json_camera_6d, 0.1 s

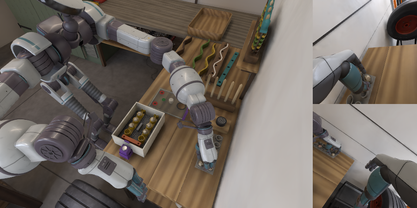R -105 243 574, 1 63 78, 90 34 -28, 119, tips 21 -14 152, 30 130 154, 6 130 155. L 214 270 852, 3 64 76, -32 -72 62, 18, tips 21 -31 153, 23 -85 155, 9 -55 93. Base. Camera 880, -2 -63 -78
{"right": {"position": [-0.105, 0.243, 0.574], "rotation": [0.443, -0.700, 0.560, 0.896, 0.340, -0.284], "gripper": 0.119, "thumb": [0.021, -0.014, 0.152], "index": [0.030, 0.130, 0.154], "middle": [0.006, 0.130, 0.155]}, "left": {"position": [0.214, 0.270, 0.852], "rotation": [-0.947, 0.263, -0.181, -0.318, -0.719, 0.618], "gripper": 0.018, "thumb": [0.021, -0.031, 0.153], "index": [0.023, -0.085, 0.155], "middle": [0.009, -0.055, 0.093]}, "base": [0.000, 0.000, 0.000]}

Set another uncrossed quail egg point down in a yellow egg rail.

{"right": {"position": [-0.106, 0.243, 0.573], "rotation": [0.443, -0.700, 0.560, 0.896, 0.340, -0.284], "gripper": 0.119, "thumb": [0.021, -0.014, 0.152], "index": [0.030, 0.130, 0.154], "middle": [0.006, 0.130, 0.155]}, "left": {"position": [0.214, 0.273, 0.856], "rotation": [-0.947, 0.264, -0.180, -0.318, -0.718, 0.619], "gripper": 0.018, "thumb": [0.021, -0.031, 0.153], "index": [0.023, -0.085, 0.155], "middle": [0.009, -0.055, 0.093]}, "base": [0.000, 0.000, 0.000]}
